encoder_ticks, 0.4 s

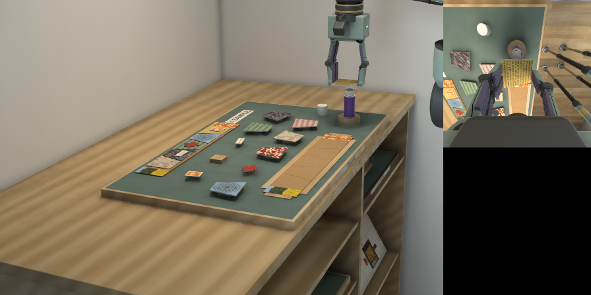R joints 111 108 -69 113 -65 101 -73, 490 -309 139, 1 0 -100, -99 14 -1, 55. Torso joints 619. Camera 261 1292 527, 31 -89 -33, -95 -31 -4
3306,3276,1264,3335,1311,3196,1215,55,619

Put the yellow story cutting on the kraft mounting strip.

3274,3294,1269,3471,1347,3128,1373,46,619
